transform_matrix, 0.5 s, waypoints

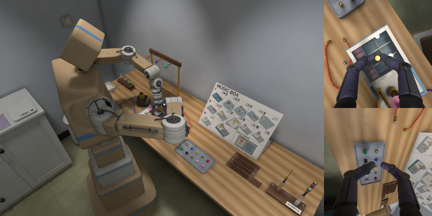R 421 -295 112, 32 0 -95, 91 28 31, 12, tips 0 -15 146, 0 14 146. L 373 -73 84, -11 -39 -91, -97 26 1, 9, tips 0 12 146, 0 -13 146. Base. Camera -10 -941 1069, 30 66 -69, 89 -45 -4
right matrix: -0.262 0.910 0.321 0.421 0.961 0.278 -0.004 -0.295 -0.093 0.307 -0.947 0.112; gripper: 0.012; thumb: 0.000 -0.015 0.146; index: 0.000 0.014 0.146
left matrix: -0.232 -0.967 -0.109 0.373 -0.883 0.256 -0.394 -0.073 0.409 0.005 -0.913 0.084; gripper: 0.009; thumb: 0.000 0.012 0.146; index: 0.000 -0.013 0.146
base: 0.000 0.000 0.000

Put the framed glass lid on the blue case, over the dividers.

right matrix: -0.262 0.910 0.321 0.421 0.960 0.278 -0.005 -0.295 -0.094 0.307 -0.947 0.112; thumb: 0.000 -0.015 0.145
left matrix: -0.234 -0.969 -0.084 0.375 -0.893 0.248 -0.375 -0.071 0.384 -0.013 -0.923 0.082; gripper: 0.000; thumb: 0.000 -0.008 0.135; index: 0.000 0.018 0.129
